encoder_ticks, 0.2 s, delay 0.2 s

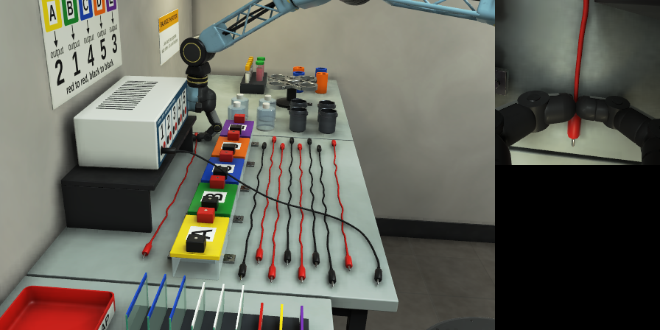R joints 6 78 13 45 -16 55 -25, 985 -14 3, 6 -1 -100, 85 52 4, 0, tips 0 -14 156, 30 126 156, 0 8 158, -30 126 156. Torso joints 580. Base. Camera 214 1235 550, 39 -83 -39, -90 -44 2
2111,2931,2197,2566,1861,2672,1763,0,0,-14,156,30,126,156,0,8,158,-30,126,156,580,0,0,2048

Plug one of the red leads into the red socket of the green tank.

2126,2873,2215,2623,1850,2675,1783,0,0,0,148,30,127,155,0,-13,144,-30,126,155,580,0,0,2048
